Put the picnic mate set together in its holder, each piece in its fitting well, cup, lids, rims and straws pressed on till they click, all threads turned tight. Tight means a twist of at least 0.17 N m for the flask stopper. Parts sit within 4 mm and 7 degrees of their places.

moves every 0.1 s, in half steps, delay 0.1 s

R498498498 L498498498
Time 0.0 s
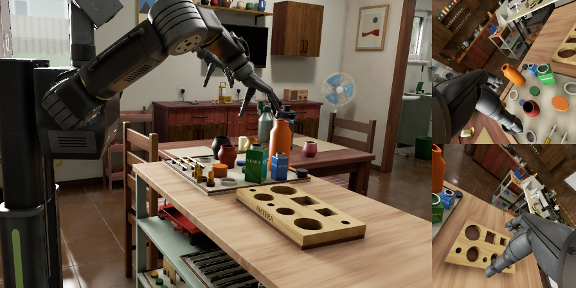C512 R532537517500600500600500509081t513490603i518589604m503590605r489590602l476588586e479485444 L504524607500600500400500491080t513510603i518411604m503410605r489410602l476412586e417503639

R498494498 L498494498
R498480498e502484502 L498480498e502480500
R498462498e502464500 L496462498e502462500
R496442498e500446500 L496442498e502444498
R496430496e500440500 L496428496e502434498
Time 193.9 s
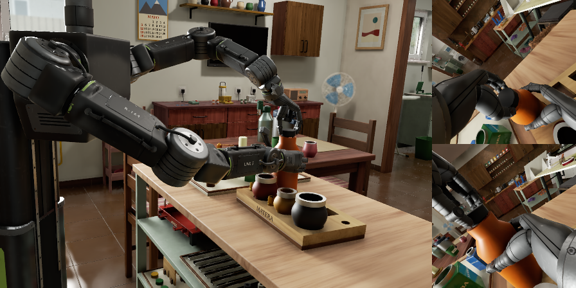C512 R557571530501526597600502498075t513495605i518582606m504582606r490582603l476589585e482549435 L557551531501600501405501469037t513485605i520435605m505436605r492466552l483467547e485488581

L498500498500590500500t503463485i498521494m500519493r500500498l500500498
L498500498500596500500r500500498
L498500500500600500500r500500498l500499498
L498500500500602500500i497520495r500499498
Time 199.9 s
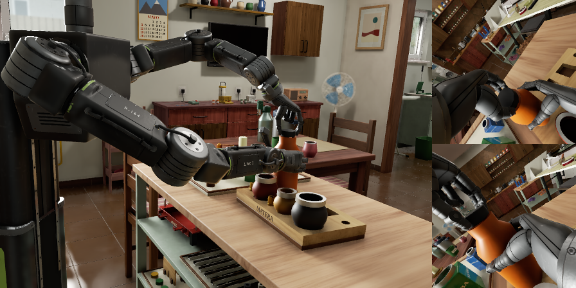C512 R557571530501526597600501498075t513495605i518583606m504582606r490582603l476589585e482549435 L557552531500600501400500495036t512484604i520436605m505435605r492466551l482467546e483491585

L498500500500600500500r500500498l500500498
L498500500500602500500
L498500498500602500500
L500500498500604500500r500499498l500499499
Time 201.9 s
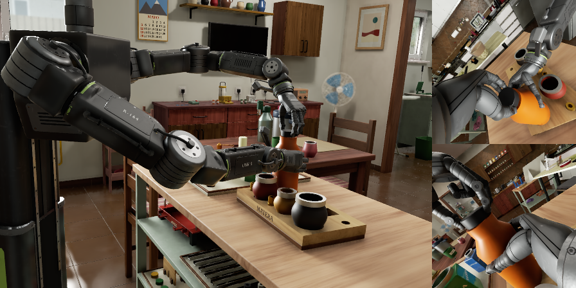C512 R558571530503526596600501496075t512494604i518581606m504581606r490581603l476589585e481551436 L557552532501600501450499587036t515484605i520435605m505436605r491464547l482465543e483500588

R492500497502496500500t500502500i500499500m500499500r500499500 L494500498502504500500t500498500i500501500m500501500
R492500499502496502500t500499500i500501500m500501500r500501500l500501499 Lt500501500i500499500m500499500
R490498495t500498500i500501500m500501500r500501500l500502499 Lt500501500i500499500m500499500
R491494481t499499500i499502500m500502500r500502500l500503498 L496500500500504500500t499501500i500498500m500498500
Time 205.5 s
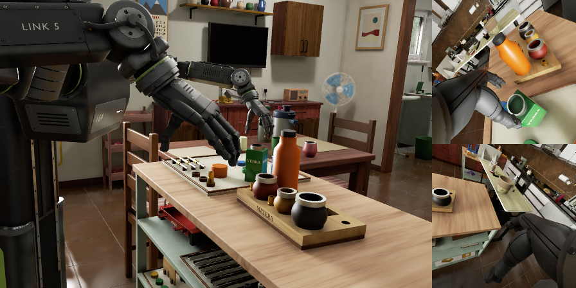C512 R491534386505598519596500473081t513483600i518592603m503595602r490596599l477591583e397501353 L539562574500600500428500569075t513505604i520417606m505417605r492466555l482467550e452508605

R437470385469506506500
R446474401473504506500
R456478420478504504500
R470486449
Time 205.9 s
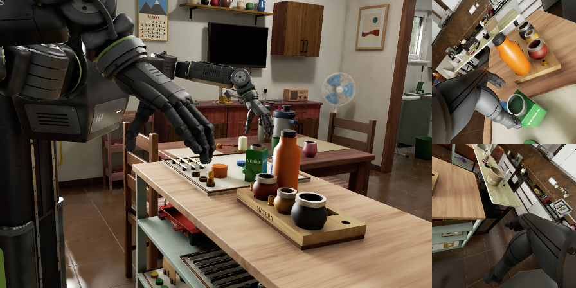C512 R483530369503600504596499470081t513483600i518592603m503595602r490596599l477592583e386497358 L539562574500600500428500569075t513505604i520417606m505417605r492466555l482467550e452508605

R482492472
hold
Ri500503498
Ri500503498
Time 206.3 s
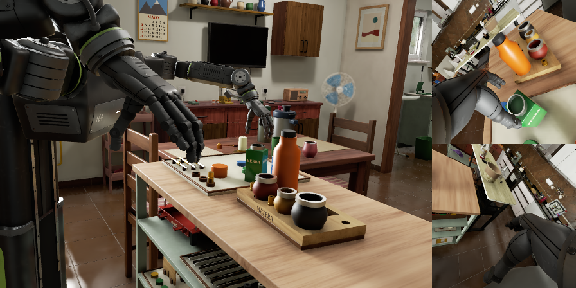C512 R481529365502600501595498470081t513483600i517592603m503595602r490596599l477592583e384496359 L539562574500600500428500569075t513505604i520417606m505417605r492466555l482467550e452508605

Ri500503498
Rl499502498
hold
Rl500501499
R500500502
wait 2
R498500500
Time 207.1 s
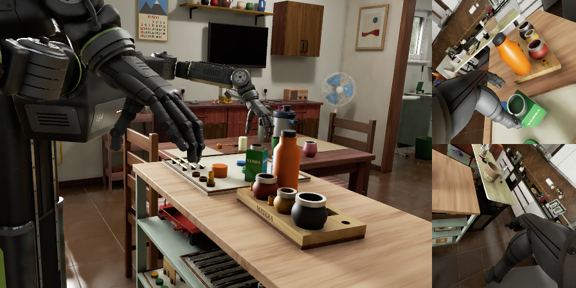C512 R481530366502600501595498470081t513483600i517592603m503595602r490596599l477591584e384496359 L539562574500600500428500569075t513505604i520417606m505417605r492466555l482467550e452508605

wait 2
L500518502t500494500i500504500m500505500
L504536504500502498500
L504552504500504498500m500505500
L502554502t500495500i500503500m500505500
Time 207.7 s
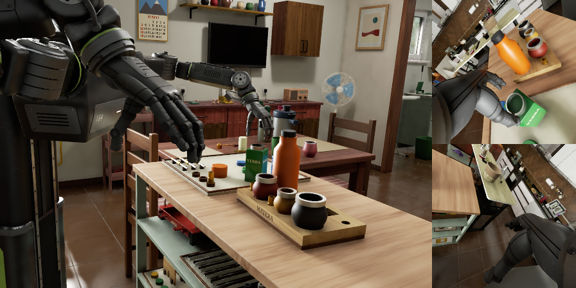C512 R481530366502600501595498470081t513483600i517592603m503595602r490596599l477591583e384497359 L540566575500600500428500570065t513499604i520421606m505421605r492466555l482467550e453509605

Ri500503498 L500546502t500494500i500503500m500505500
Ri500503498 L498532500i500503500m500505500
Ri500503498 L496518500t500495500i500503500m500505500
Lt500495500i500503500m500505500
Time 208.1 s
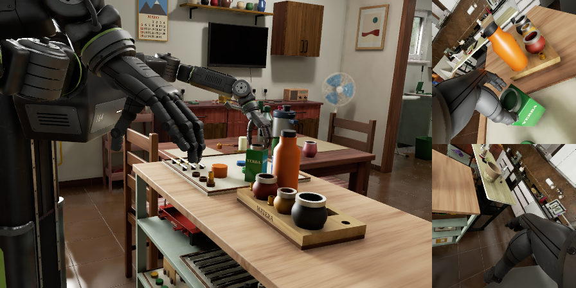C512 R481530366502600501595498470081t513483600i517592603m503595602r490596599l477592583e384496359 L540572575500600500429500570056t513494604i520424606m505426605r492466555l482467550e454509605

L498502500500502500500i500503500m500505500
Lt500496500i500503500m500505500
Lt500496500i500504500m500505500
L498498500502502500500t499500500m500505500
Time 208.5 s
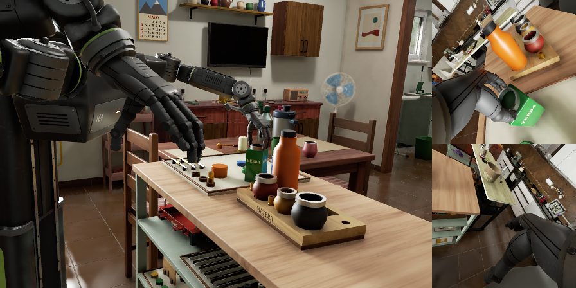C512 R481530366502600501595498470081t513483600i517592603m503595602r490596599l477592583e384496359 L540572575500600500429500571048t513490604i520427606m505432605r492466555l482467550e455510605

Rl499502498 Li500504500m501500500
L498498500500502500500i500504500m500499500
Rl499501499 L498500500500502500500i500504500
Li500505500
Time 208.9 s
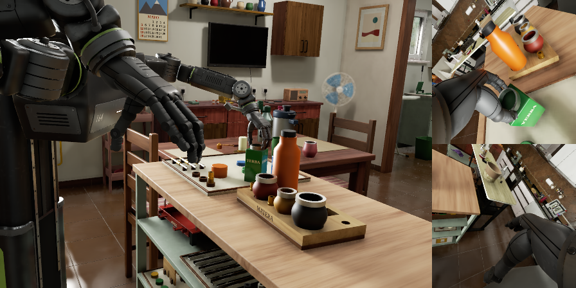C512 R481530366502600501595498470081t513483600i517592603m503595602r490596599l477592583e384496359 L540572575500600500430500571047t513491605i520432606m505432606r492466555l482467550e455510605

L498500500500502500500i500505500
L498496500500502500500t500496500i500502499m500503499
Rl500502498 L498478502t501487499i500504499m500506498r500500498l500500498
L496454500t501480497i499508499m500509498l501500498
